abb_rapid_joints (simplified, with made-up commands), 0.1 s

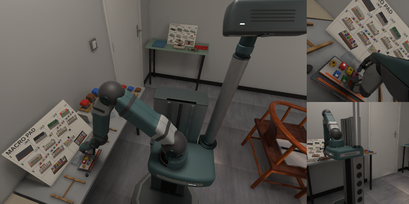R joints 94 44 121 -26 1, 39 -514 783, 0 -6 -100, -8 -99 6, 9, tips 18 30 107, 18 63 108, 7 45 63. Torso joints 617. Base. Camera 477 -5 1691, -74 -16 -65, -21 98 1
MoveAbsJ [94.1,44.2,121.4,-26.0,0.6], v10, fine, tool0;
g_MoveTo 8.5;
Set_thumb [17.9,30.4,106.5];
Set_index [18.0,62.6,108.2];
Set_middle [6.8,45.2,62.6];
Set_torso [616.8];
Set_base [0.0,0.0,0.0];

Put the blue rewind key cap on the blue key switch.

MoveAbsJ [94.1,43.4,121.6,-25.6,0.6], v40, fine, tool0;
g_MoveTo 7.6;
Set_thumb [17.9,31.0,106.1];
Set_index [18.0,63.0,108.2];
Set_middle [6.8,43.0,70.3];
